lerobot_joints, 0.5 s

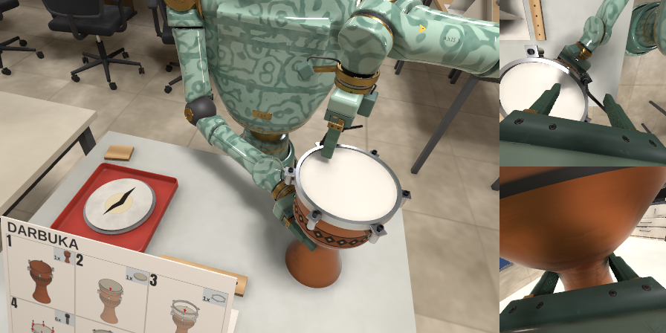R joints 28 -7 -57 75 -24 -11 -138, 486 222 129, 63 77 -11, 77 -63 0, 82. L joints 112 48 -87 122 144 -118 11, 400 186 336, 0 -1 -100, -97 23 0, 80. Torso joints 297. Base. Camera 894 110 732, -68 -12 -72, -23 97 5
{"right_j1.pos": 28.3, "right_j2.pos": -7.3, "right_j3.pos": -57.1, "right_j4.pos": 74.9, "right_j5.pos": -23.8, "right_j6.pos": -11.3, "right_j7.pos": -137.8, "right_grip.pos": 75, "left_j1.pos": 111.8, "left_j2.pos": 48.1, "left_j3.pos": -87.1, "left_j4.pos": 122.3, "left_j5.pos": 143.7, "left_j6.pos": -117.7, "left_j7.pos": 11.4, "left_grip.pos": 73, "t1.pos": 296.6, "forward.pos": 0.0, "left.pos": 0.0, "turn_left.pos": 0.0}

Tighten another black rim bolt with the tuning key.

{"right_j1.pos": 28.2, "right_j2.pos": -7.4, "right_j3.pos": -57.1, "right_j4.pos": 75.0, "right_j5.pos": -23.9, "right_j6.pos": -11.3, "right_j7.pos": -137.9, "right_grip.pos": 65, "left_j1.pos": 108.7, "left_j2.pos": 34.3, "left_j3.pos": -87.2, "left_j4.pos": 97.5, "left_j5.pos": 140.5, "left_j6.pos": -120.2, "left_j7.pos": 1.8, "left_grip.pos": 73, "t1.pos": 296.7, "forward.pos": -0.1, "left.pos": 0.1, "turn_left.pos": 0.0}
